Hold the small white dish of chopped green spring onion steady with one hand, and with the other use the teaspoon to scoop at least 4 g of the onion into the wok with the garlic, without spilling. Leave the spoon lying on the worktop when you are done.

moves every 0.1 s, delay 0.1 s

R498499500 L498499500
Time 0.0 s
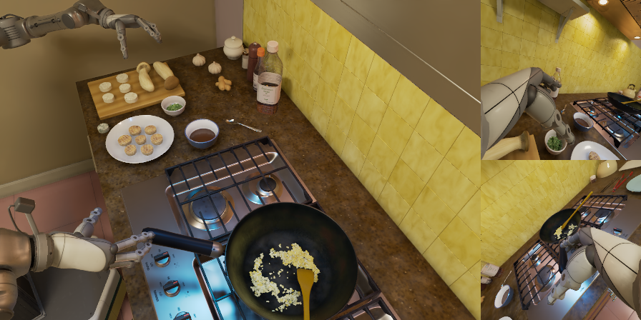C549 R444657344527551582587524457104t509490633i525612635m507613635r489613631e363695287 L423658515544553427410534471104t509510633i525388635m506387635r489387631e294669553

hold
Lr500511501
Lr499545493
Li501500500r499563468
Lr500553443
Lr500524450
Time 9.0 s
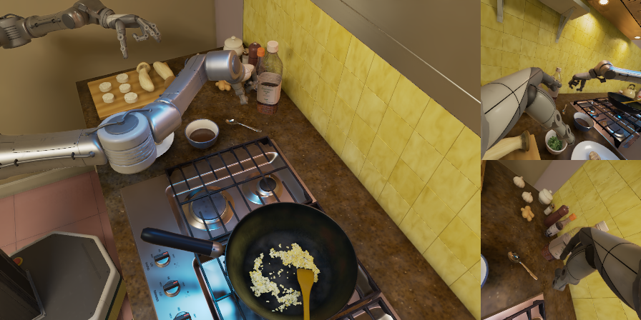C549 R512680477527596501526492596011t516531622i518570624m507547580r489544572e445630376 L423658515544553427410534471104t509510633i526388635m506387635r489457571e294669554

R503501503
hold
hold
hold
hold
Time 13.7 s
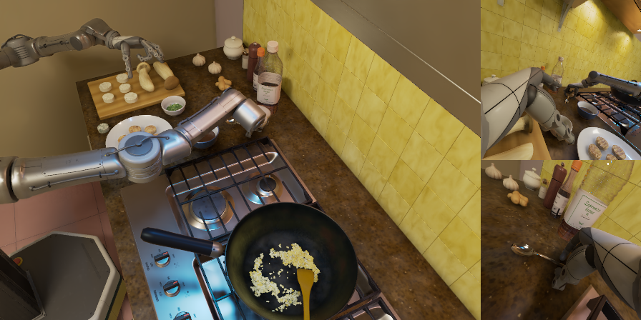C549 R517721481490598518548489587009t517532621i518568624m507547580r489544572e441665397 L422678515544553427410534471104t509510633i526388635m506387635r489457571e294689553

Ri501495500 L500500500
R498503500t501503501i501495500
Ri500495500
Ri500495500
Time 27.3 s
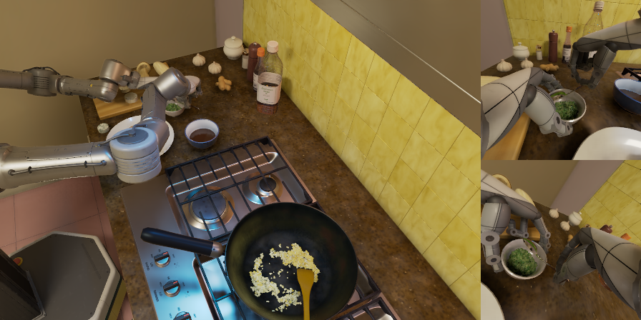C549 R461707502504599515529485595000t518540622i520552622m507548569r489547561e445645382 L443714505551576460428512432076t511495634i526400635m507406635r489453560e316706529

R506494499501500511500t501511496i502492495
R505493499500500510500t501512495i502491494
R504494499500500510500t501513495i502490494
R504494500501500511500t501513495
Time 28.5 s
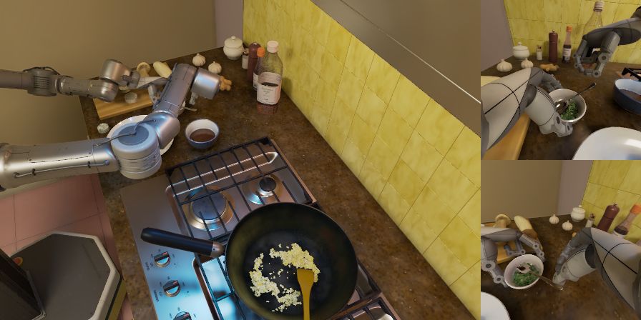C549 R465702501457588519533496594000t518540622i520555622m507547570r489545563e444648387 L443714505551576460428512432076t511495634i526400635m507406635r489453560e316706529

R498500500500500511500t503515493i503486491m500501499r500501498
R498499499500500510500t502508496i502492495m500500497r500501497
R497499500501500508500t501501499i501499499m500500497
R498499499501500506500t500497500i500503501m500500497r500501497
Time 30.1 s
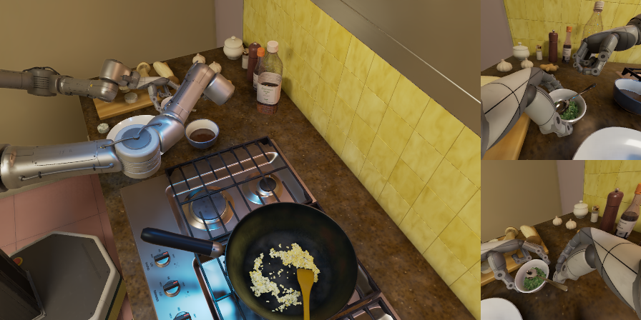C549 R464702502438576520533503594000t518543622i520558624m507547580r489543572e443654392 L443714505551576460428512432076t511495634i526400635m507406635r489453560e316706529

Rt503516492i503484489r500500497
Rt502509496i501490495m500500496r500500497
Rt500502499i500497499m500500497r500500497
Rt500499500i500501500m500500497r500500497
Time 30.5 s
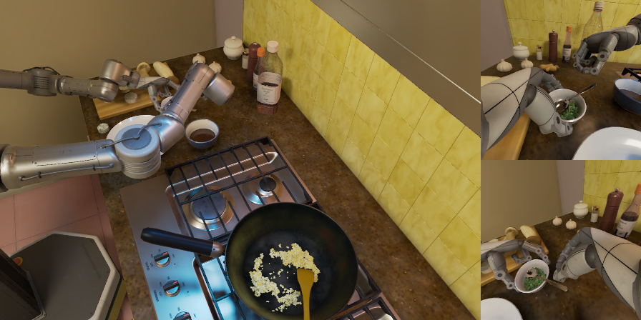C549 R464702502438576520533503594000t519545621i520556622m507547577r489543568e443654392 L443714505551576460428512432076t511495634i526400635m507406635r489453560e316706529

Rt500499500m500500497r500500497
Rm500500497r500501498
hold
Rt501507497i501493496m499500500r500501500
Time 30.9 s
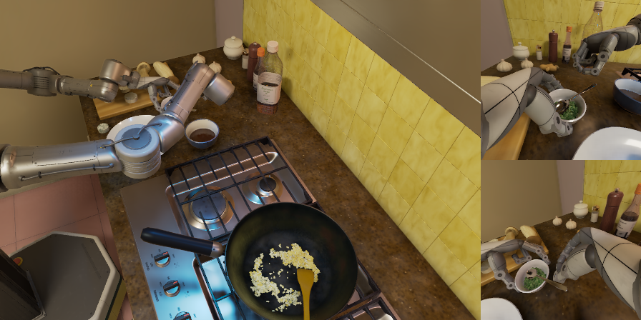C549 R464702502438576520533503594000t519543622i520558623m507547573r489544565e443654392 L443714505551576459428512432076t511495634i526400635m507406635r489453560e316706529

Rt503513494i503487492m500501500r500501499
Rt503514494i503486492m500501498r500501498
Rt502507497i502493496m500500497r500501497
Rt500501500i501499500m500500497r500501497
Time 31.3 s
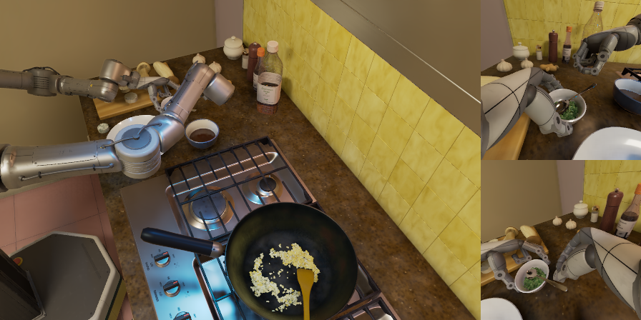C549 R464702502438576520533503594000t519545621i520556622m507548571r489545564e443654392 L443714505551576459428512432076t511495634i526400635m507406635r489453560e316706529

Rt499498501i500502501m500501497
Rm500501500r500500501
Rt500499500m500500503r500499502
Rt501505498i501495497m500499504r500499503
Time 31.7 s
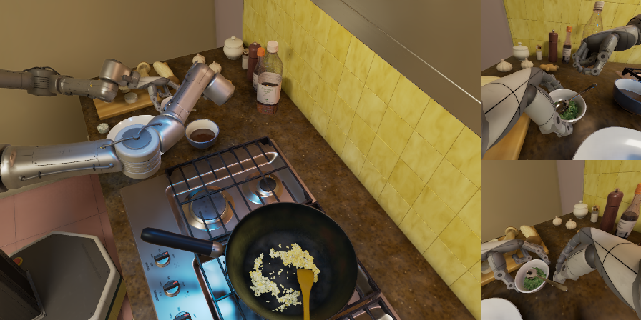C549 R464702502438576520533503594000t518543622i520558623m507548569r489546562e443654392 L443714505551576459428512432076t511495634i526400635m507406635r489453560e316706529

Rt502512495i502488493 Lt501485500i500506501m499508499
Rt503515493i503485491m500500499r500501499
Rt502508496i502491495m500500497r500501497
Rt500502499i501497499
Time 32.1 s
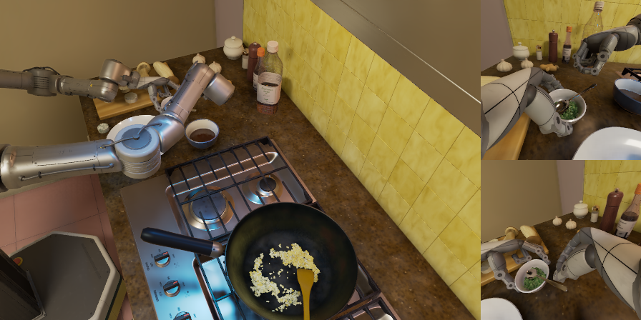C549 R464702502438576520533503594000t519545621i520556621m507548571r489546563e443654392 L443714505551576459428512432076t511495634i526400636m506406635r489453560e316706529

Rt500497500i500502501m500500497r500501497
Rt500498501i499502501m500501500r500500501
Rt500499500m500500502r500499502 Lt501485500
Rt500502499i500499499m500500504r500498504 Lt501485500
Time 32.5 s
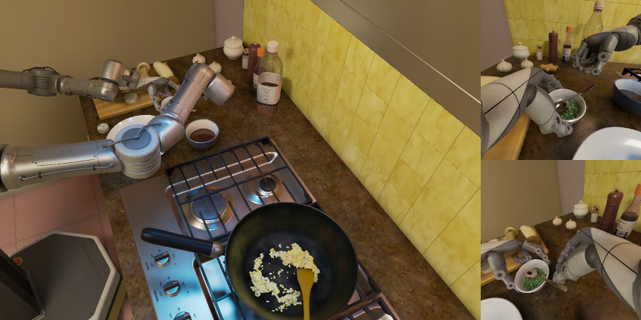C549 R464702502438576520533503594000t518542621i521558622m507548568r489546561e443654392 L443714505551576459428512432076t511495634i526400636m506406635r489453560e316706529

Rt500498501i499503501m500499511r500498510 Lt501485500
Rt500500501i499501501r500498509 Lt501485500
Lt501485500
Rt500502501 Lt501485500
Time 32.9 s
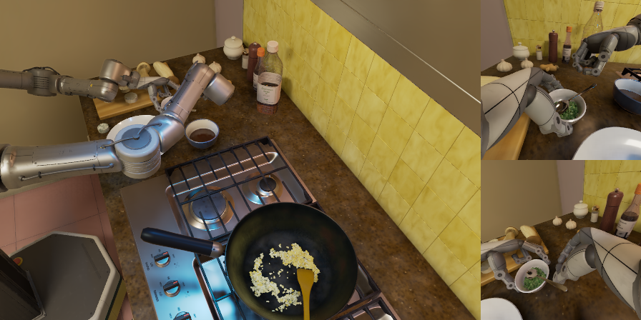C549 R464702502438576520533503594000t518542622i520559623m507547579r489543571e443654392 L443714505551576459428512432076t511495634i526400636m506406635r489453560e316706529

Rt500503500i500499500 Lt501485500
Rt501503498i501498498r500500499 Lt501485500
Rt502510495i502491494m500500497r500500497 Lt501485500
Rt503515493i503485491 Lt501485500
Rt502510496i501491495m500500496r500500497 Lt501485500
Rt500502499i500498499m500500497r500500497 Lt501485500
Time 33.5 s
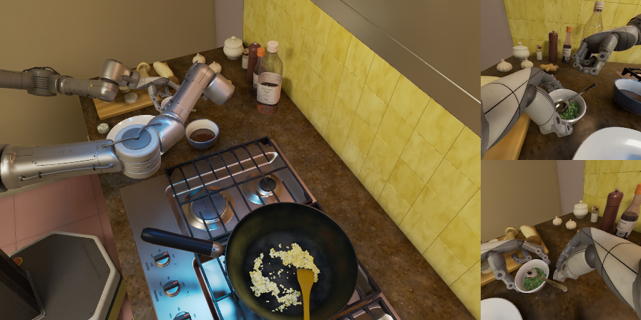C549 R464702502438576520533503594000t519546620i520557622m507547577r489543569e443654392 L443714505551576459428512432076t511495634i526400636m506406635r489453560e316706529

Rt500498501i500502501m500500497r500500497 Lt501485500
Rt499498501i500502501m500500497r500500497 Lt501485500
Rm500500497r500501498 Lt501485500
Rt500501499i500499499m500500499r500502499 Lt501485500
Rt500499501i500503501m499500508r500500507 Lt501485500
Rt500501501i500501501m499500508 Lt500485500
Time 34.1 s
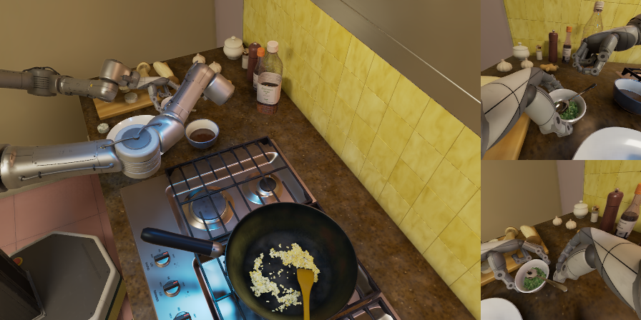C549 R464702502438576520533503594000t519544621i520559622m507547573r489545564e443654392 L443714505551576459428512432076t511495634i526400636m506406635r489453560e316706529

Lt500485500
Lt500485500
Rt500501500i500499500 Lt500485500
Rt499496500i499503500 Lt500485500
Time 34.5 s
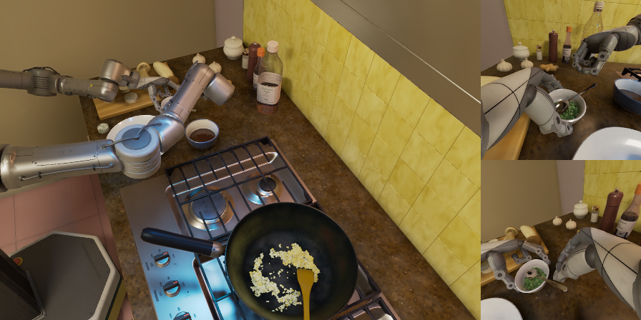C549 R464702502438576520533503594000t519545622i520561624m506547580r489543571e443654392 L443714505551576459428512432076t511495634i526400636m506406635r489453560e316706529

R498498499t499493500i499506500 Lt500485500
R497497498t498490500i498509500 Lt500485500
R497496497500501498500t498489500i498510500 Lt500485500
R496496496499501496500i499508500 Lt500485500
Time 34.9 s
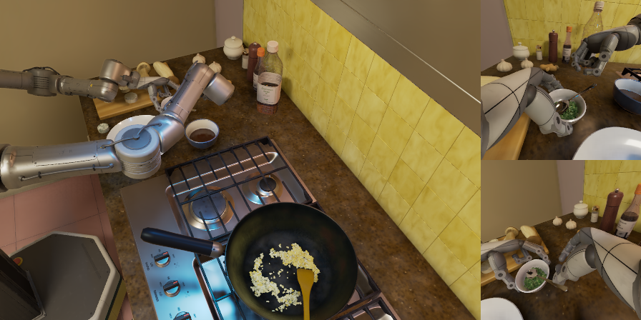C549 R464701501438576520533503594002t518539622i519566624m506547580r489544571e443654392 L443714505551576459428512432076t511495634i526400636m506406635r489453560e316706529

R494496496498501494500e502489495 Lt500485500
R494497495497502492500e502485491 Lt500485500
R494497495496503490500i500499500e503482490 Lt500485500
R493498495496504487500 Lt500485500
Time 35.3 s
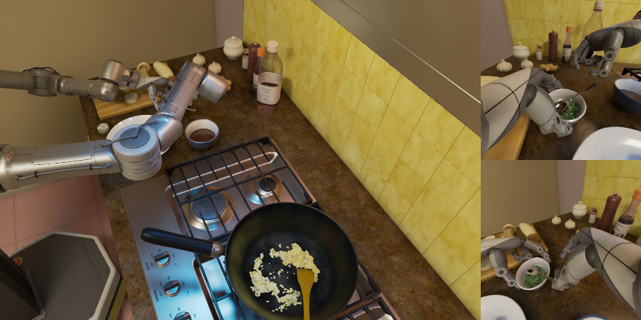C549 R462701500445581519536502593013t516531622i518574624m506547580r489544571e444649387 L443714505551576459428512432076t511495634i526400636m506406635r489453560e316707529

R493500495495504485500i500498500 Lt500485500
R493501495495504484500 Lt500485500
R493501496495505484500 Lt500485500
R493502496494505484500 Lt500485500
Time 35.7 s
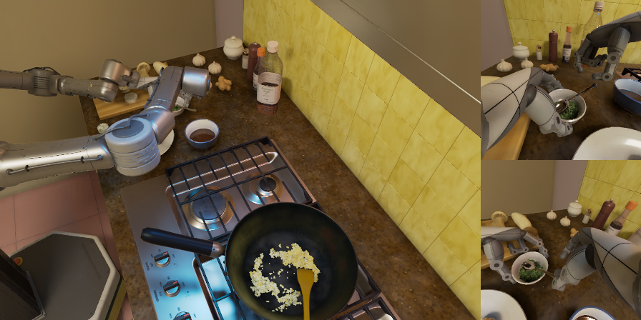C549 R461701498464592516542501591013t516531622i518573624m506547580r489544571e445638382 L443714505551576459428512432076t511495634i526400636m506406635r489453560e316707529

R493503496494504485500 Lt500485500
R494503497495504486500 Lt500485500
R495504497496503487500 Lt500485500
R495505498497503489500 Lt500485500
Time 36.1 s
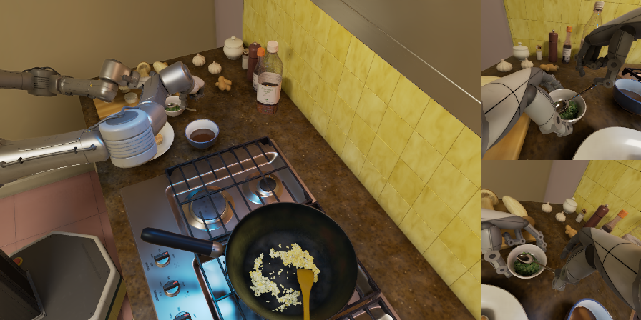C549 R460703496486599509547498588013t516531622i518572624m506547580r489544571e444632382 L443714505551576459428512432076t511495634i526400636m506406635r489453560e316707529

R496507499498502492500e500505505 Lt500485500
R497508499498501494500e500506505 Lt500485500
R497508499499501496500e500506506 Lt500485500
R498508500 Lt500485500
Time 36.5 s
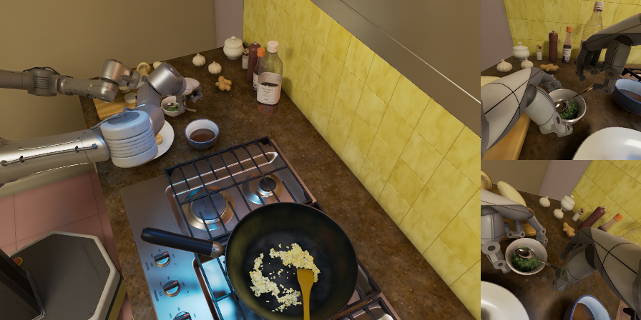C549 R459706495500600506550495587013t516531622i518572624m506547580r489544571e444634383 L443714505551576459428512432076t511495634i526400636m506406635r489453560e316707529

R499506500 Lt500485500
R499505500 Lt500485500
Lt500485500
R499501499 Lt500485500m500507499
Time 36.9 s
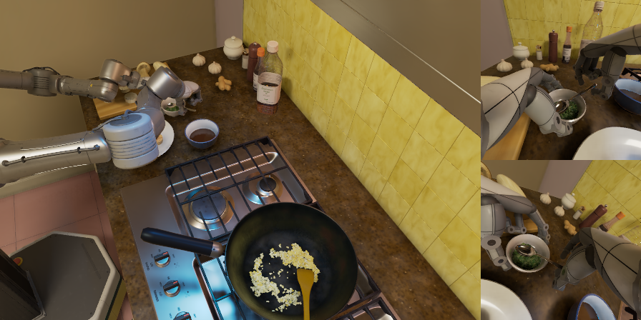C549 R459709495501600506550495586013t516531622i518572624m506547580r489544571e444636384 L443714505551576459428512432076t511495634i526400636m506406635r489453560e316707529

R499500499 Lt499485500
Lt499485500
Lt499485500
Lt499485500
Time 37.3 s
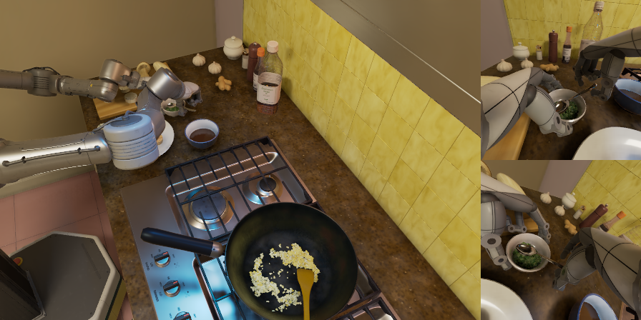C549 R459710495501600506550495586013t516531622i518572624m506547580r489544571e444636384 L443714505551576459428512432076t511495634i526400636m506406635r489453560e316707529

Lt499485500
Lt499485500
Lt499485500
Lt499485500
Lt499485500
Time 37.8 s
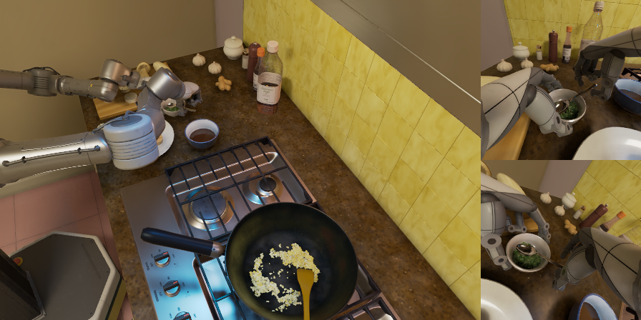C549 R459710495501600506550495586013t516531622i518572624m506547580r489544571e444636384 L443714505551576459428512432076t511495634i526400636m506406635r489453560e316707529

Lt499485500
Lt499485500
Lt499485500
Lt499485500
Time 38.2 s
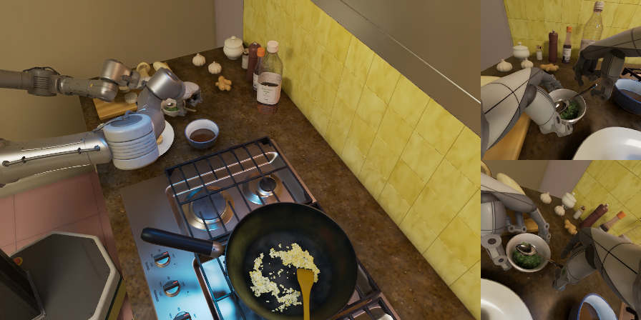C549 R459710495501600506550495586013t516531622i518572624m506547580r489544571e444636384 L443714505551576459428512432076t511495634i526400636m506406635r489453560e316707529

Lt499485500
Lt499485500
Lt499485500
Lt499485500
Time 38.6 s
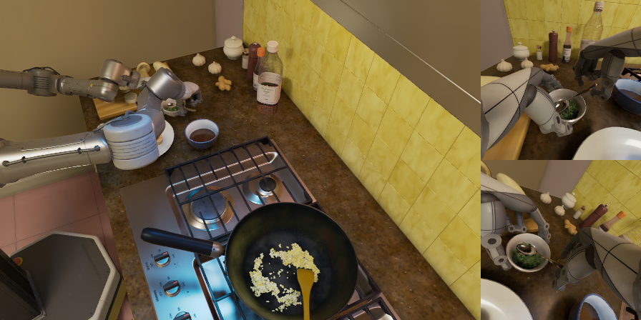C549 R459710495501600506550495586013t516531622i518572624m506547580r489544571e444636384 L443714505551576459428512432076t511495634i526400636m506406635r489453560e316707529

Lt499485500
Lt499485500
Lt499485500
Lt499485500
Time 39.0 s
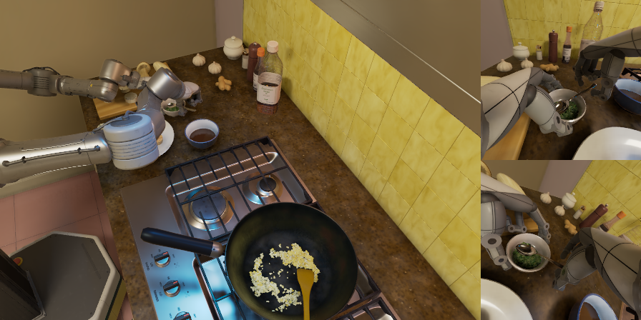C549 R459710495501600506550495586013t516531622i518572624m506547580r489544571e444636384 L443714505551576459428512432076t511495634i526400636m506406635r489453560e316707529

Lt499485500m501507500
Lt499485500
Lt499485499
Lt499485500m500508499
